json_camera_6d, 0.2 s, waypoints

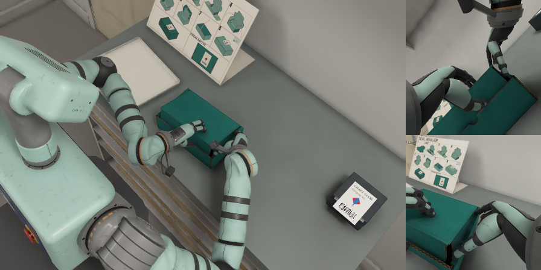R 72 24 1202, -47 8 88, 66 -63 41, 62, tips 13 -12 103, 13 89 104, 5 37 62. L -20 6 1184, 38 15 91, -65 74 15, 43, tips 14 -14 104, 18 -70 105, 4 -70 105. Base. Camera 1110, 4 -53 -85
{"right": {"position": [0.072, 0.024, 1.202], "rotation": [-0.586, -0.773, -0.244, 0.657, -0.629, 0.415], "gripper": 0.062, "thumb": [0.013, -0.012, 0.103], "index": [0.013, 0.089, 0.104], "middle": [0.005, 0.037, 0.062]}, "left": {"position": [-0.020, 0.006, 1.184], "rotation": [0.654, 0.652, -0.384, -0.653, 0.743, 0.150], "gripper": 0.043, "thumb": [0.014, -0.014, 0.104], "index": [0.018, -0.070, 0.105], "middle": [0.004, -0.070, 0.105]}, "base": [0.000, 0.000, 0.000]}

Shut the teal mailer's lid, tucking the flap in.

{"right": {"position": [0.071, 0.030, 1.211], "rotation": [-0.587, -0.774, -0.238, 0.654, -0.627, 0.424], "gripper": 0.047, "thumb": [0.001, 0.002, 0.105], "index": [0.010, 0.074, 0.106], "middle": [0.005, 0.037, 0.062]}, "left": {"position": [-0.027, 0.015, 1.185], "rotation": [0.654, 0.656, -0.377, -0.704, 0.710, 0.015], "gripper": 0.043, "thumb": [0.013, -0.011, 0.104], "index": [0.018, -0.067, 0.105], "middle": [0.004, -0.067, 0.105]}, "base": [0.000, 0.000, 0.000]}
